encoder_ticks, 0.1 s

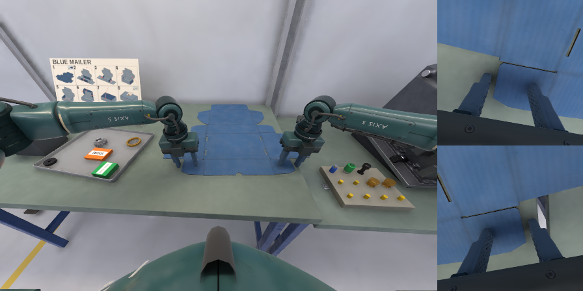R joints 93 55 -98 101 -86 82 -134, 463 -253 15, -1 7 -100, 0 -100 -7, 50. L joints 95 35 -100 100 -85 77 -115, 461 112 15, 1 -9 -100, 1 -100 9, 52. Torso joints 248. Base. Head 0 41. Camera 111 0 404, 75 0 -66, 0 -100 0
3106,2668,934,3196,1071,2980,522,50,3128,2445,906,3184,1079,2926,737,52,248,0,0,2048,2047,2517

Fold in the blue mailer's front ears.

3103,2661,940,3195,1079,2972,521,50,3126,2435,910,3183,1080,2920,746,51,248,0,0,2048,2046,2517
